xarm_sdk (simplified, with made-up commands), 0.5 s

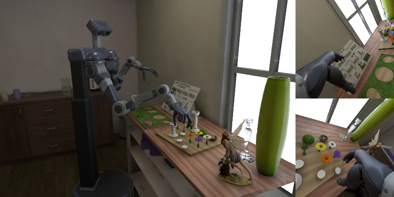R 635 -360 159, 0 0 -100, 94 -35 0, 60, tips 15 9 124, 24 84 125, 7 84 125, -10 40 66, -21 40 59. L 401 300 334, 34 -4 -94, -93 11 -35, 96, tips 15 12 123, 21 -106 124, 4 -106 125, -13 -107 122, -28 -104 102. Base. Camera 543 -1574 638, -9 96 -25, 100 9 -2
right.set_servo_cartesian([634.5, -359.5, 159.0, -179.9, -0.1, 69.3])
right.set_gripper_position(535)
right.move_thumb(14.8, 8.9, 124.3)
right.move_index(23.8, 84.3, 125.4)
right.move_middle(6.6, 84.4, 125.4)
right.move_ring(-10.3, 39.9, 65.8)
right.move_little(-21.3, 39.6, 59.3)
left.set_servo_cartesian([400.9, 300.2, 333.6, -159.8, 0.0, -96.7])
left.set_gripper_position(850)
left.move_thumb(15.0, 12.0, 123.1)
left.move_index(21.1, -105.6, 124.2)
left.move_middle(4.0, -106.2, 125.3)
left.move_ring(-12.6, -106.9, 121.5)
left.move_little(-28.2, -104.4, 102.2)
base.move(0.0, 0.0, 0.0)

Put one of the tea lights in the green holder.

right.set_servo_cartesian([655.6, -395.8, 85.7, -179.8, 0.0, 66.2])
right.set_gripper_position(534)
right.move_index(23.8, 83.8, 125.4)
right.move_middle(6.6, 84.5, 125.4)
right.move_ring(-10.4, 39.8, 65.1)
right.move_little(-20.9, 39.6, 59.3)
left.set_servo_cartesian([400.8, 300.1, 333.6, -159.9, 0.0, -96.7])
